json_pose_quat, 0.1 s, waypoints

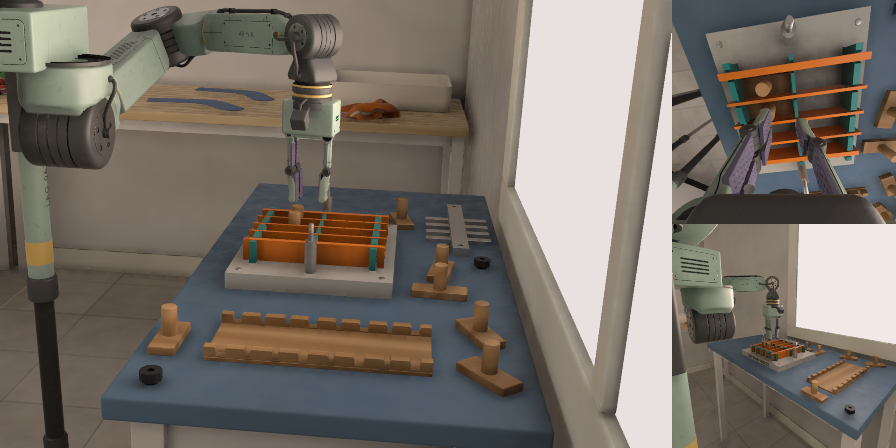R 570 138 117, 0 0 -100, 99 -14 0, 32. Base. Camera 728 -1208 468, -8 95 -29, 99 9 4
{"arm": {"position": [0.570, 0.138, 0.117], "rotation": [0.001, 0.755, 0.656, -0.001], "gripper": 0.032}, "base": [0.000, 0.000, 0.000]}

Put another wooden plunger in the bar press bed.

{"arm": {"position": [0.612, 0.130, 0.120], "rotation": [0.001, 0.838, 0.545, -0.001], "gripper": 0.035}}
